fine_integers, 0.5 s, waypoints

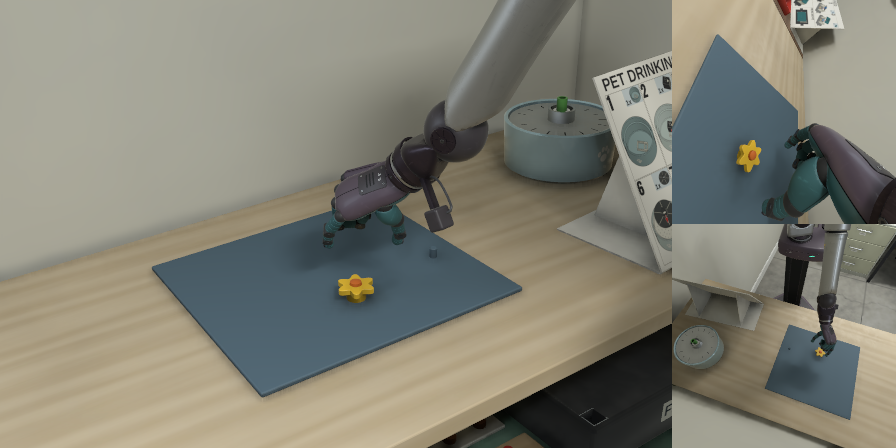R 611 213 95, 38 -30 -87, 62 79 0, 55, tips 15 -1 124, 15 95 125, 6 43 74, -10 40 66, -21 39 60. Base. Camera -167 859 636, 71 -54 -45, -63 -78 -5
61137,21266,9459,8658,25052,-2304,5487,1500,-84,12421,1505,9468,12546,601,4338,7423,-956,3992,6593,-2136,3900,5976,0,0,0

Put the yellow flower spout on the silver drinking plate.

60706,23460,7178,8584,24974,-2287,5477,1518,-78,12408,1525,9479,12478,602,4339,7434,-957,3992,6596,-2103,3923,5957,-3,-19,1
